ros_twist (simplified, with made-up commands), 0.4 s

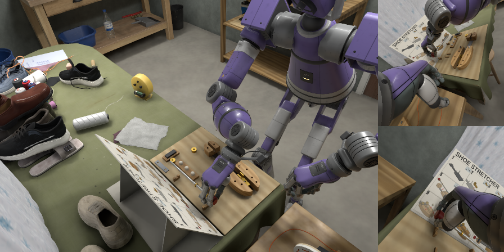R 642 12 831, 26 -2 -96, 96 -9 27, 21, tips 16 29 124, 24 66 125, 6 65 125, -10 42 57. L 472 213 871, 0 0 -100, -64 76 0, 42, tips 15 -18 124, 24 -75 126, 6 -75 125, -10 -40 66. Base. Camera 1008 325 1595, -50 -53 -68, -67 74 -8

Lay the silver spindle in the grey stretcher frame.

right_twist: {linear: {x: -0.196, y: -0.105, z: 0.027}, angular: {x: 0.01, y: 0.00, z: 1.23}}
right_gripper: {position: 0.006}
right_thumb: {thumb_x: 0.000, thumb_y: 0.000, thumb_z: 0.000}
right_index: {index_x: 0.000, index_y: 0.000, index_z: 0.000}
right_middle: {middle_x: 0.000, middle_y: 0.000, middle_z: 0.000}
right_ring: {ring_x: 0.000, ring_y: 0.000, ring_z: 0.000}
left_twist: {linear: {x: 0.000, y: 0.000, z: 0.000}, angular: {x: 0.00, y: 0.00, z: 0.00}}
left_gripper: {position: 0.043}
left_thumb: {thumb_x: 0.000, thumb_y: 0.000, thumb_z: 0.000}
left_index: {index_x: 0.000, index_y: 0.000, index_z: 0.000}
left_middle: {middle_x: 0.000, middle_y: 0.000, middle_z: 0.000}
left_ring: {ring_x: 0.000, ring_y: 0.000, ring_z: 0.000}
cmd_vel: {linear: {x: 0.000, y: 0.000}, angular: {z: 0.000}}
